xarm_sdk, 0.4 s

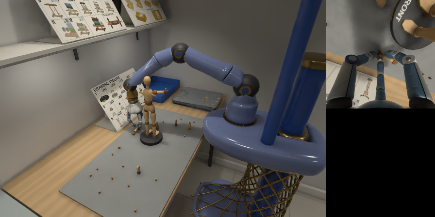R 613 73 851, -10 2 -99, 6 100 1, 25, tips 0 -20 147, 18 11 147, -18 10 148. Base. Camera 81 891 1514, 35 -79 -50, -92 -39 -3
arm.set_servo_cartesian([612.6, 72.8, 851.1, 179.3, -6.0, 176.5])
arm.set_gripper_position(148)
arm.move_thumb(0.0, -19.6, 147.0)
arm.move_index(18.5, 10.7, 147.1)
arm.move_middle(-17.5, 10.1, 147.6)
base.move(0.0, 0.0, 0.0)

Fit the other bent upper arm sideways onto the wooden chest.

arm.set_servo_cartesian([612.4, 73.1, 837.5, 179.3, -5.8, 176.5])
arm.set_gripper_position(2)
arm.move_thumb(0.0, -7.5, 142.5)
arm.move_index(3.9, 1.7, 140.4)
arm.move_middle(-2.4, 1.7, 140.4)
